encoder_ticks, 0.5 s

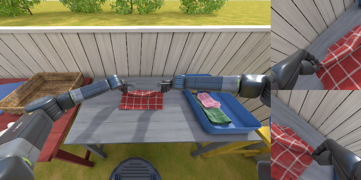R joints 102 44 -121 100 48 -46 77, 568 -210 887, 7 1 -100, 100 5 7, 0, tips 14 46 123, 22 53 126, 4 47 124, -13 47 121, -28 49 109. L joints 70 29 -78 91 36 -67 58, 584 80 876, 8 -1 -100, -99 15 -8, 0, tips 17 -42 125, 23 -56 127, 2 -48 125, -13 -47 121, -28 -49 110. Torso joints 291. Base. Head 0 43. Camera 97 -1 1383, 70 0 -71, 0 -100 0
3212,2547,671,3182,2599,1528,2926,0,14,46,123,22,53,126,4,47,124,-13,47,121,-28,49,109,2846,2379,1165,3087,2462,1288,2708,0,17,-42,125,23,-56,127,2,-48,125,-13,-47,121,-28,-49,110,291,0,0,2048,2048,2537

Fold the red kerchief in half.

3251,2542,700,3213,2586,1486,2945,0,20,77,106,19,30,116,5,40,120,-13,47,121,-28,49,109,2874,2419,1191,3154,2444,1250,2738,0,20,-79,106,19,-33,116,5,-39,120,-13,-46,121,-28,-49,109,290,0,0,2048,2048,2537
